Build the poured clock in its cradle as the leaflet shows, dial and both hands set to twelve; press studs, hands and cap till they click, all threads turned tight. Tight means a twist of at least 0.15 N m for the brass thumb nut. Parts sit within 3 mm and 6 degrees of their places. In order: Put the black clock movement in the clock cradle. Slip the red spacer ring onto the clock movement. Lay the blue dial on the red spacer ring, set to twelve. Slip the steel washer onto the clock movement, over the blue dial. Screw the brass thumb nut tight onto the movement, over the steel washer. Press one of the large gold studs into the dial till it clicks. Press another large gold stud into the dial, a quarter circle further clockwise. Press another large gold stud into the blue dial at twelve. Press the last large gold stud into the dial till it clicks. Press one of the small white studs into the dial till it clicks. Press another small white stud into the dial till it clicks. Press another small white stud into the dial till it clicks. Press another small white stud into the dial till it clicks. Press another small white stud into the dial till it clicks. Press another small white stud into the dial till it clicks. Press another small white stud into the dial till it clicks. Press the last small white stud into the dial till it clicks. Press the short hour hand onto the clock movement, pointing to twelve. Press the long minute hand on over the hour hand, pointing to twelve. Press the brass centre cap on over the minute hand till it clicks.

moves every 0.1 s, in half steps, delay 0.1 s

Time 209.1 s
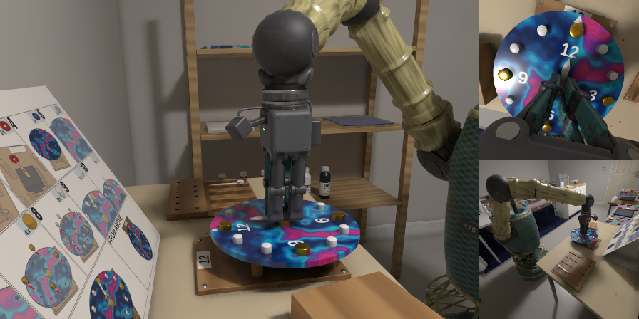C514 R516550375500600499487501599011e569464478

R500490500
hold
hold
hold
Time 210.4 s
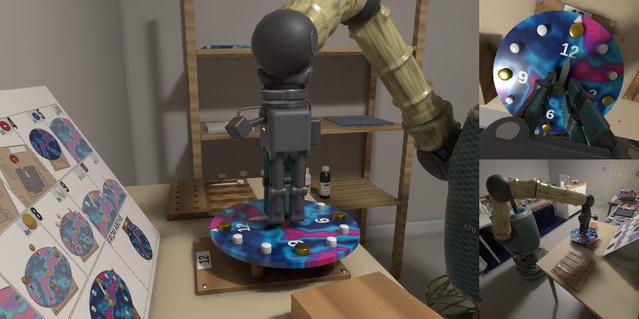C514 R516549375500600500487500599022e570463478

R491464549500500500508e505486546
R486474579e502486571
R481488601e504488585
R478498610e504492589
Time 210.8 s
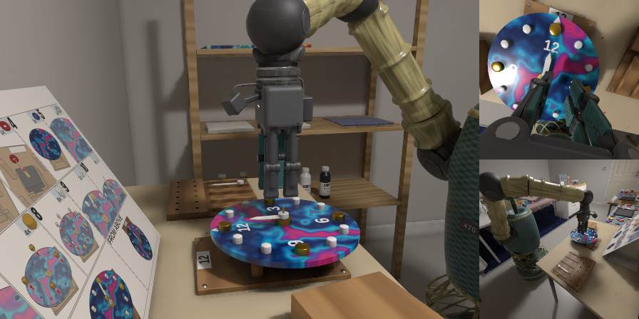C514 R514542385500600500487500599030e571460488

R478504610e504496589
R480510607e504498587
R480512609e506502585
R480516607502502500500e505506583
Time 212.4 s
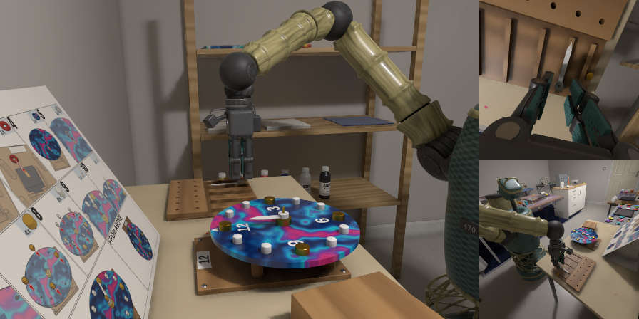C514 R500560457500600500488500599030e574467544

hold
R500508500500498500494
R500514500500496500500
R500516500
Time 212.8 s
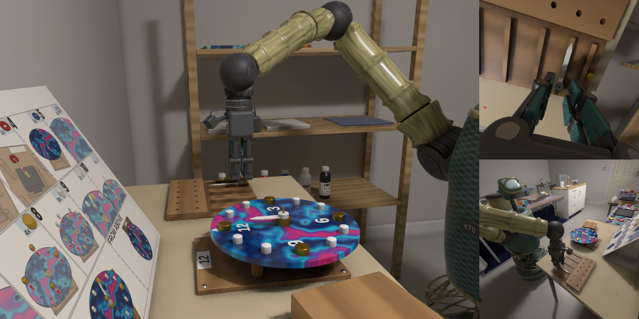C514 R500561457500600500487500599024e574467544

R500512500500498500500
R501508498
R500504498
hold
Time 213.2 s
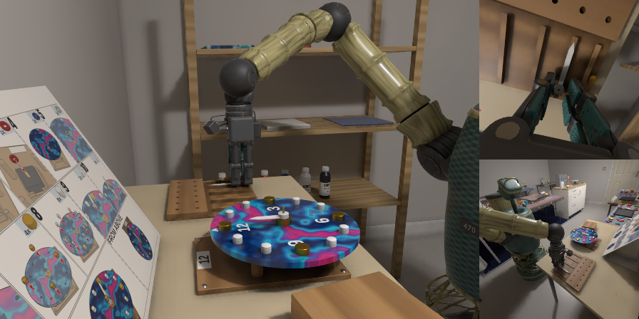C514 R500563457500600500485500599024e573468544

R500500500500500500484
hold
hold
hold
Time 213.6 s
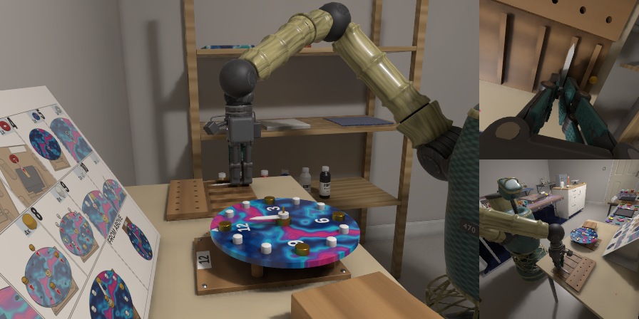C514 R500563457500600500485500599011e573468544

R500496500
R501486498
R502472491
R507458468e506488480
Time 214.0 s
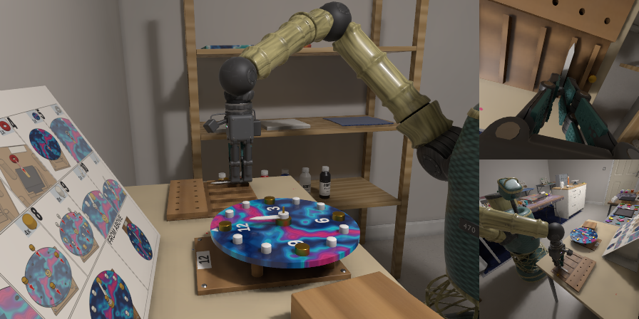C514 R500561457500600500485500599011e573468544

R513450440e501482461
R517454416e498478441
R520458403e496478429
R519466399e495480425
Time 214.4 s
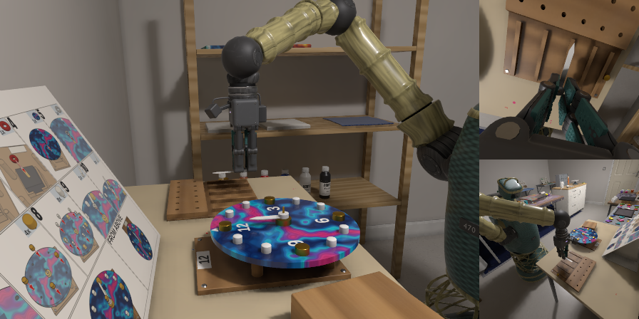C514 R503551443500600500485500599011e574464536

R519468397e494484423
R521472396e494488421
R521476396e494490421
R521478396e493492419
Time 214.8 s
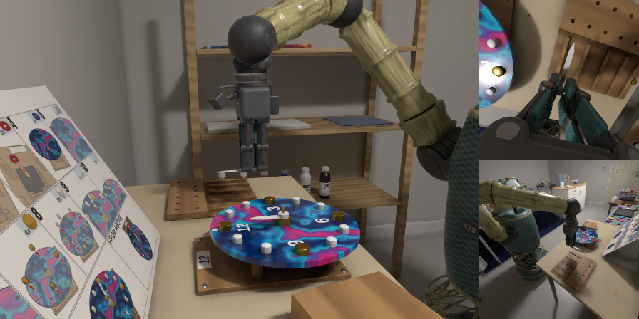C514 R507545421500600501485500599011e573460519

R521480395e495496419
R521484395e497500417
R521488395e496504415
R519494397e497506417
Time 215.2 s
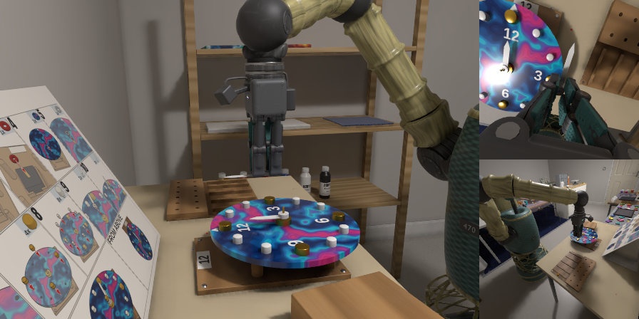C514 R512541398500600500485500599011e572459500

R518500403e498508420
R516508418e497510433
R512514438e494512450
R508518463e495510470
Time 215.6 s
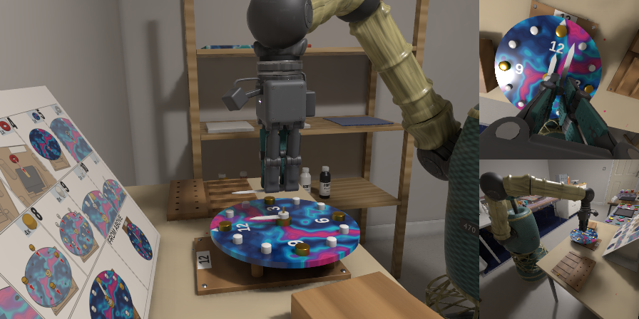C514 R515541378500600501485500599011e572461483

R505518485e495506489
R501510496
hold
R500500500
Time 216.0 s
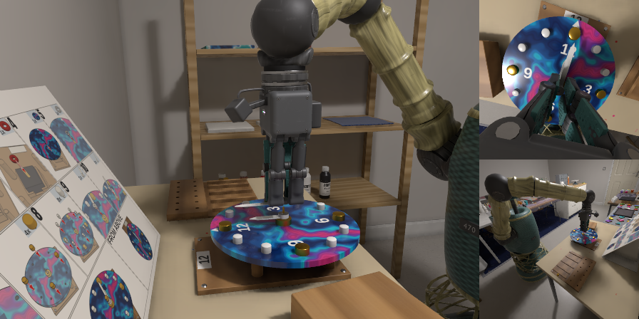C514 R516544375500600500485500599011e571462479

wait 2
R500502500
R500506502500504502500
R500510502
R500508500
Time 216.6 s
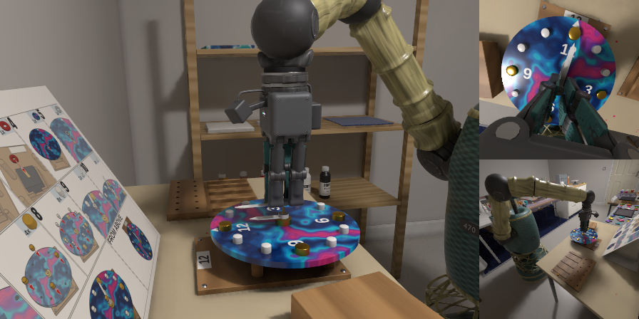C514 R516545375500600500486500599011e571462479

R500508500
R500506500
hold
hold
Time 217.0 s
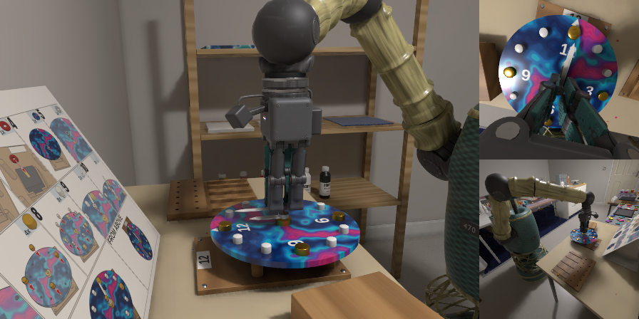C514 R516546375499600500487500599011e571462478

hold
R500510500500500500490
R500520500
R500522500
R500520500
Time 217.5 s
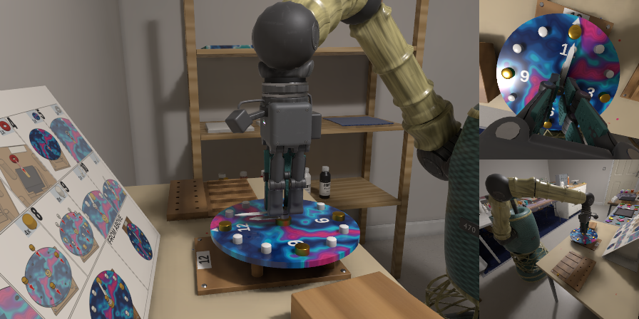C514 R516548375500600500487500599011e570463478

R500522502
R500520502
R500512500
R500504500
R500498500
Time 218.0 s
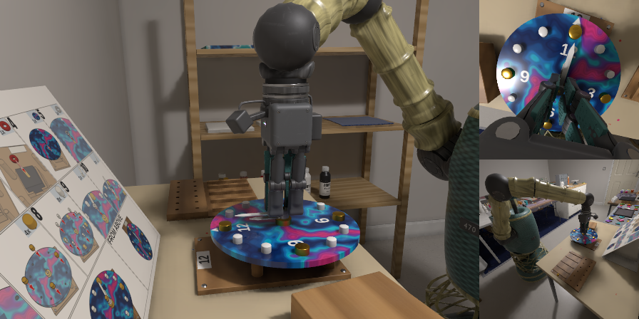C514 R516548375499600499487500599011e571463478

R500494502
hold
R500494500
R500494500
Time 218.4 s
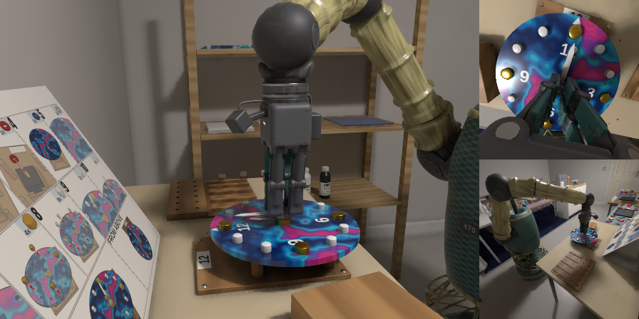C514 R516548375500600500487500599011e571462478

hold
hold
hold
hold
R500502500
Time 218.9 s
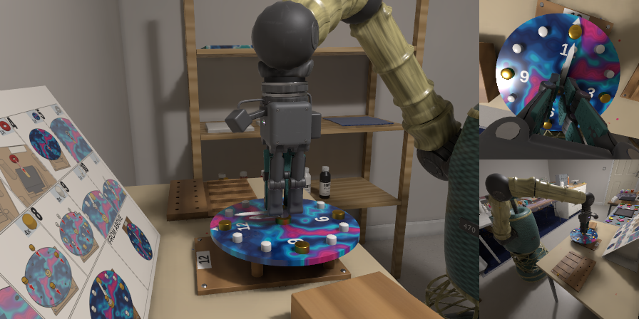C514 R516548375500600500487500599011e571462478

R500506500500500500511
Re492506502
hold
R500502500
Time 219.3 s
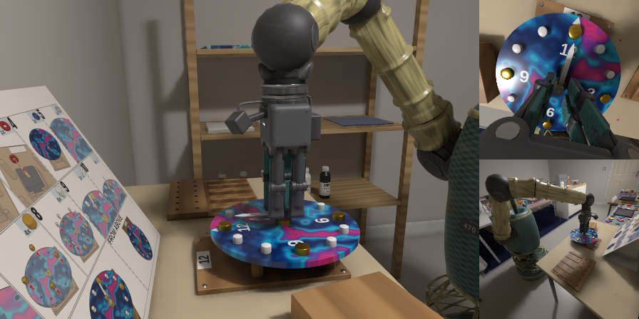C514 R516548375500600500487500599022e570463478

R502498500
R500488502
R499476504500502500500
R494470526500516500500
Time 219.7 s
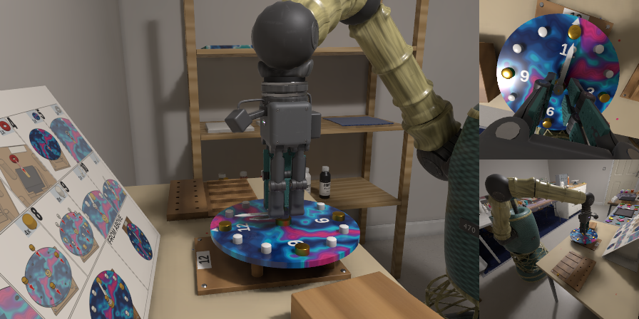C514 R516547375500600500487500599022e570463479

R488472552502530500506
R481478578500536500500e520476551
R474488592500538500500e517478564
R472496601500538500500e519480563
